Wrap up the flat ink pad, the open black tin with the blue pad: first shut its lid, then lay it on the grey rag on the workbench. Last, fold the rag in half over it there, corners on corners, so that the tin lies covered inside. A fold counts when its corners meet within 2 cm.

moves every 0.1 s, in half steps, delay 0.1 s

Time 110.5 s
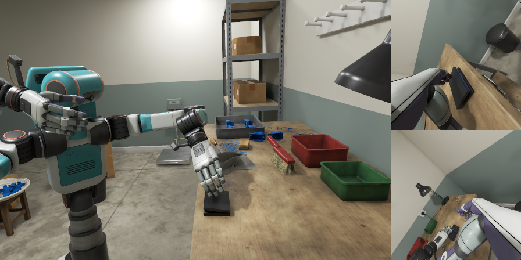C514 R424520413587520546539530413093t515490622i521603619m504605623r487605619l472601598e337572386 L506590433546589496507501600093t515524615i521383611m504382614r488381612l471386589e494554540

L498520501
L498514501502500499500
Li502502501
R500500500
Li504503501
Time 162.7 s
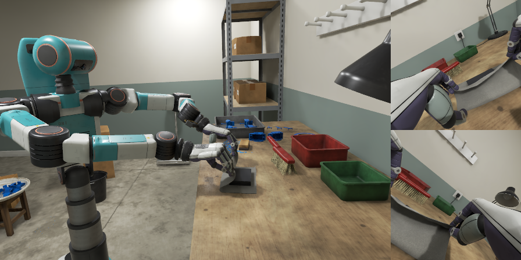C514 R523580442560580494579440486000t516542622i521553621m505548623r487547619l473556607e398546425 L525583488514596475403518514046t515483622i521422623m504422623r488421619l472420607e477545584

R538526493l500499500e533504549 L541516490503502532500
R527522494501500504500l500499500e527504542 L531516493504502528500
R522518496501500504500l500498500e519508538 L524514495505500526500
R513512496 L518512497504498522500
R508508500 L512508499503500518500
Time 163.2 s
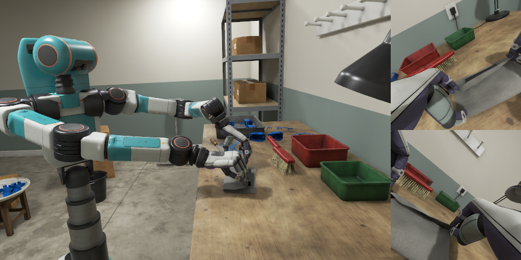C514 R532587440556583495582444485000t516543622i521553621m505548623r487547619l472554607e405548436 L533587486486597478402489514046t515483622i521422623m504422623r488421619l472420607e481551574

R502504499l501498500 L506502498501500510500
hold
hold
hold
hold
Li500493500
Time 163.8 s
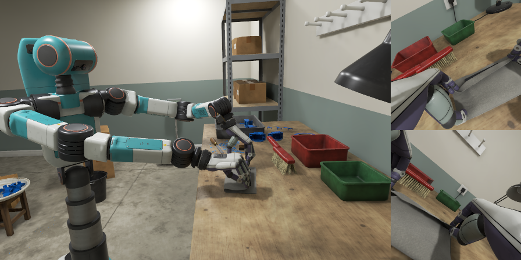C514 R533588440556583495582444485000t516543622i521553621m505548623r487547619l473552607e406548437 L535588486480596479403483514046t515483622i521422623m504422623r488421619l472420607e481552572

Li500485499
Li500485498
Li501486497
Li502488497
Li502486496
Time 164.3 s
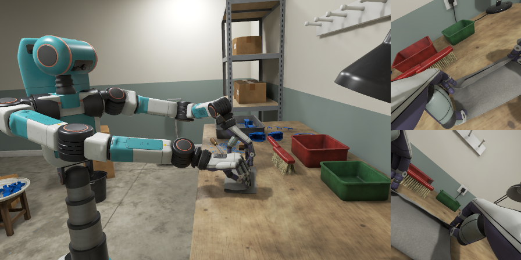C514 R533588440556583495582444485000t516543622i521553621m505548623r487547619l473552607e406548437 L535588486480596479403483514056t515483622i522402620m504422623r488421619l472420607e481552572

Li501486495
hold
Li501493496
Li501494497
Li501494497
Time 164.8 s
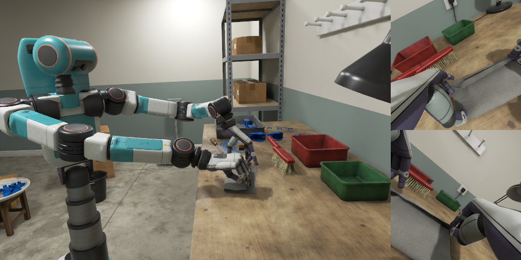C514 R533588440556583495582444485000t516543622i521553621m505548623r487547619l473552607e406548437 L535588486480596479403483514064t515483622i524386614m504422623r488421619l472420607e481552572

Li500494496
Ri499500500m500504500r501506501l500506501 Li500494496
Ri499506501m500507501l499509501 Li500495496
Ri499511502m500507501r501506501l499509501 Li501495496
Ri499510501m500507500r501506500l500509501 Li501493495
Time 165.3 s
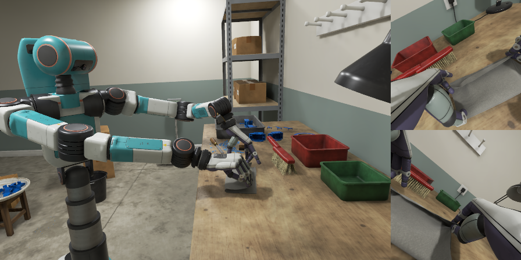C514 R533588440556583495582444485000t516555617i521566623m504559626r488553620l472560608e406548437 L535588486480596479403483514069t514483622i524377609m504422623r488421619l472420607e481552572

Ri499510501m500507500r501506500l500509500 Li501491493
Ri499510500m500507499r501506500l501510500
Ri499510499m500507499r500506500l502510499
Ri500510499m500507499r500507500l502510499
Ri500510499m501506499r499508500l501509499
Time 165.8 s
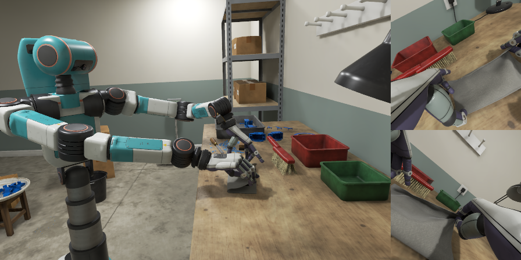C514 R533588440556583495582444485000t518570607i521587623m504572625r489563620l474575607e406548437 L535588486480596479403483514073t514483622i525368602m504422623r488421619l472420607e481552572

Ri500510498m500506499r499509501l499509498
Ri500510497m500507498r499510501l499508498
Ri500509497m500508499r500511500l498508498
Rm500509499r500510500l499508498
Ri500502500m500509500r500510499
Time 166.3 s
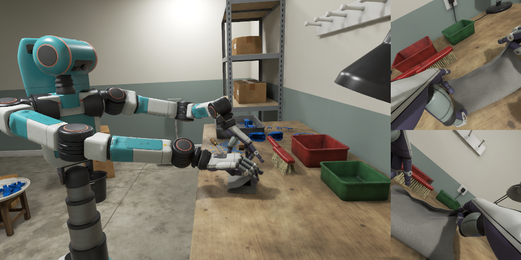C514 R533588440556583495582444485000t521578601i521602619m504584624r488578621l472588605e406548437 L535588486480596479403483514073t514483622i525368602m504422623r488421619l472420607e481552572

Ri500499501r499510499
Ri500499500m500503499r499509499
Ri500501499
hold
hold
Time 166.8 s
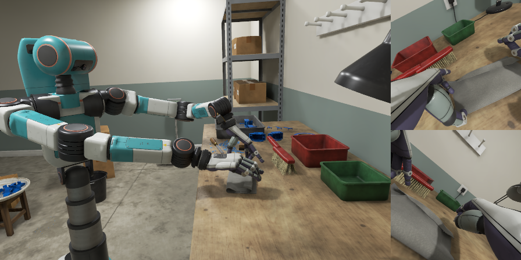C514 R533588440556583495582444485004t520577600i521603619m504590623r487590620l472591604e406548437 L535588486480596479403483514073t514483622i525368602m504422623r488421619l472420607e481552572

R489466499t498486510i500499500m500498500l500499500 L499474498502502499500t500507500i498512509
R474438495499502498500t495445522i500495501m500496500r500497500l500496501 L502450487502504499500t501505500i496529517
R442436488499502496500t495432519i500492502l500498501 L508456456508510498500i496530516
R416452483497502497500t496444510i500491502r500497500l500501500 L513478423513516496500t500497500i498523510
R406458478496502495500t498474501i500492502r500498500l500501500e421496409 L517492408516520497500t500495500i499512504
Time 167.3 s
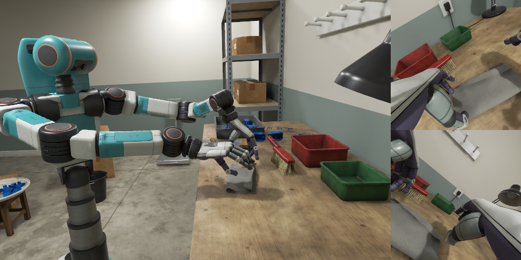C514 R521575438558581493580442485060t516516622i521596621m504586622r487587620l472589604e395545421 L537581477480597486404483520062t515487622i521399619m504422623r488421619l472420607e485553560

R402458479496502495500t499494499i500491502l500498501e418494420 L514498413515520495500t500498500i500506502
R401458483496502495500t499497499i500492501e422492431 L508512433511514495500t500501500i500503501
R406462484496502495500t500501500e422492441 L501528454505506496500t500501500i500502501
R416468485497502497500t500502500i500495500m500499500e432490453 L498534471502502499500t500499500
R430472487497502497500t500499500i500499500e439494464 L497528482t500497500i500504501
